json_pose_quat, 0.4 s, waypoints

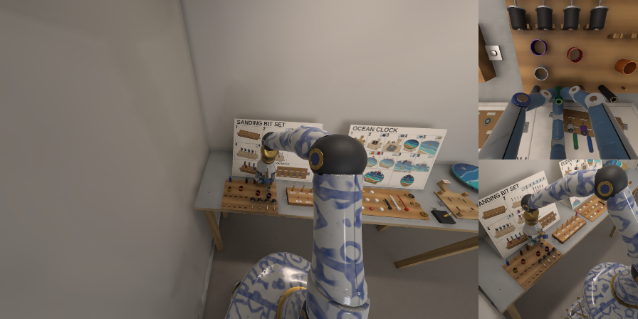R 507 238 889, 0 1 -100, 24 97 1, 8, tips 0 -11 146, 11 6 146, -11 6 146. Base. Camera 15 180 1541, 64 25 -72, 36 -93 0
{"arm": {"position": [0.507, 0.238, 0.889], "rotation": [0.002, -0.123, -0.992, -0.006], "gripper": 0.008, "thumb": [0.000, -0.011, 0.146], "index": [0.011, 0.006, 0.146], "middle": [-0.011, 0.006, 0.146]}, "base": [0.000, 0.000, 0.000]}

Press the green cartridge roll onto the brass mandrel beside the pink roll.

{"arm": {"position": [0.508, 0.239, 0.894], "gripper": 0.000, "thumb": [0.000, -0.005, 0.143], "index": [0.003, 0.002, 0.142], "middle": [-0.003, 0.002, 0.141]}}
